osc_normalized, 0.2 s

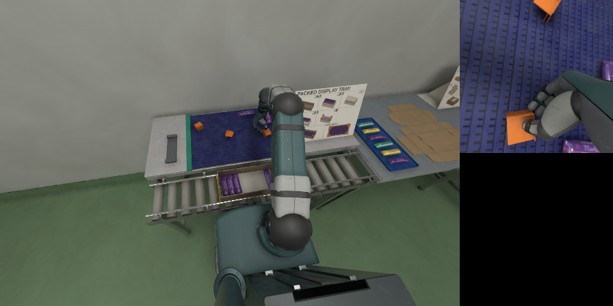R 643 -127 888, -33 -50 -80, 44 67 -60, 17, tips 15 31 124, 21 63 125, 5 63 125. Base. Head -7 56. Camera 11 164 1610, 56 -7 -83, -12 -99 0

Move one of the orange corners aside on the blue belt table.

[0.000, 0.000, 0.000, 0.000, 0.000, 0.000, 0.79, 0.000, 0.026, 0.000, 0.000, -0.019, 0.000, 0.000, -0.028, 0.000, 0.000, 0.000, 0.000, 0.000, 0.000]
